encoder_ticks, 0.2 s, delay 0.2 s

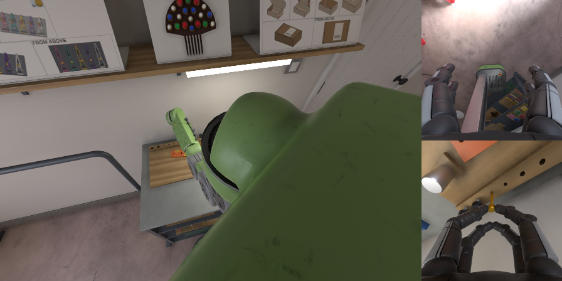R joints 33 22 16 57 135 94 108, 523 -568 906, 8 -39 -92, 98 19 0, 8, tips 18 -12 146, 18 12 146, -18 7 146, -18 -4 146. L joints 95 -28 89 55 66 -155 146, 48 570 1059, 0 0 -100, 100 -9 0, 126, tips 18 74 147, 18 -74 147, -18 -74 147, -18 74 147. Torso joints 826. Base. Head -60 52. Camera 70 -66 1666, 31 -54 -78, -87 -50 0
2423,2300,2232,2695,3583,3122,3282,8,18,-12,146,18,12,146,-18,7,146,-18,-4,146,3130,1726,3059,2671,2802,280,3710,126,18,74,147,18,-74,147,-18,-74,147,-18,74,147,826,0,0,2048,1364,2635

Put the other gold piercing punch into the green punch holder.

2422,2290,2253,2712,3568,3160,3257,0,18,-4,143,18,1,142,-18,-5,141,-18,8,140,3129,1726,3059,2671,2802,280,3710,126,18,74,147,18,-74,147,-18,-74,147,-18,74,147,826,0,0,2048,1363,2635
